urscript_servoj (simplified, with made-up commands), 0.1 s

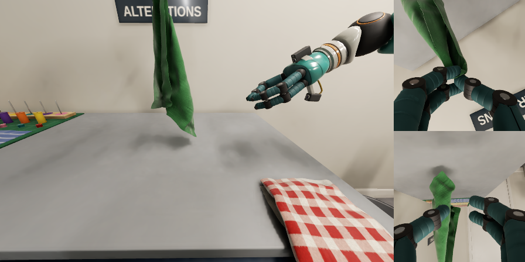R joints 67 69 -45 91 130 -61 -160, 523 -146 928, 0 84 -54, -100 0 0, 26, tips 0 -22 145, 12 21 147, -12 20 147. L joints 153 57 -108 103 -89 66 132, 580 80 1159, 66 0 -76, 43 82 38, 0, tips 0 2 142, 12 -6 146, -12 -1 144. Torso joints 430. Base. Head 0 26. Camera 195 0 996, 90 0 -44, 0 -100 0
right: servoj([1.1610, 1.2000, -0.7855, 1.5951, 2.2770, -1.0680, -2.7871])
right: rq_move(203)
right: set_thumb([0.000, -0.022, 0.145])
right: set_index([0.012, 0.021, 0.147])
right: set_middle([-0.012, 0.020, 0.147])
left: servoj([2.6698, 0.9892, -1.8805, 1.7920, -1.5568, 1.1512, 2.3036])
left: rq_move(255)
left: set_thumb([0.000, 0.002, 0.142])
left: set_index([0.012, -0.006, 0.146])
left: set_middle([-0.012, -0.001, 0.144])
set_torso([0.430])
set_base([0.000, 0.000, 0.0000])
set_head([0.0013, 0.4502])

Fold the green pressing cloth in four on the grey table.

right: servoj([1.1618, 1.2014, -0.7848, 1.5972, 2.2771, -1.0674, -2.7860])
right: set_thumb([0.000, -0.022, 0.146])
right: set_middle([-0.012, 0.021, 0.146])
left: servoj([2.6648, 1.0029, -1.8468, 1.8139, -1.5987, 1.1740, 2.3537])
left: set_thumb([0.000, -0.016, 0.131])
left: set_index([0.012, 0.013, 0.136])
left: set_middle([-0.012, 0.012, 0.137])
set_base([0.000, 0.000, 0.0002])
set_head([0.0013, 0.4491])
